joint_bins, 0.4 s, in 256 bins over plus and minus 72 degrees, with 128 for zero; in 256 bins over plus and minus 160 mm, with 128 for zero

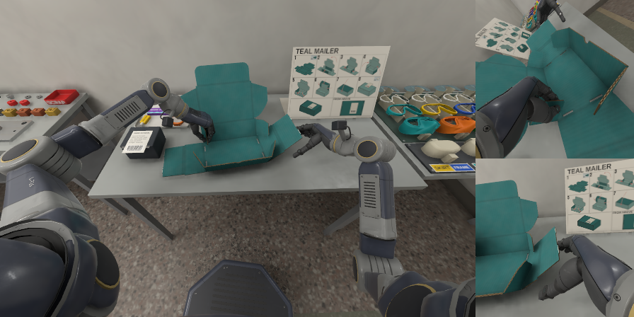R joints 42 34 -38 98 52 -71 26, 563 -155 81, 13 69 -72, 99 -8 11, 96, tips 15 -12 123, 21 106 124, 4 106 125, -12 107 122, -28 103 103. L joints 46 82 -84 69 110 -68 -53, 566 189 53, 1 -1 -100, -33 94 -2, 0, tips 15 -43 123, 20 -56 126, 5 -53 125, -12 -51 121, -27 -50 109. Torso joints 412. Base. Head 7 51. Camera 106 7 518, 63 7 -77, 11 -99 0

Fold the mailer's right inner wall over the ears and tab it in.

123 128 124 137 121 128 127 255 128 128 128 128 128 128 128 128 128 128 128 128 128 128 128 129 127 127 131 126 130 131 0 128 128 128 128 128 128 128 128 128 128 128 128 128 128 128 128 128 128 128 128 128
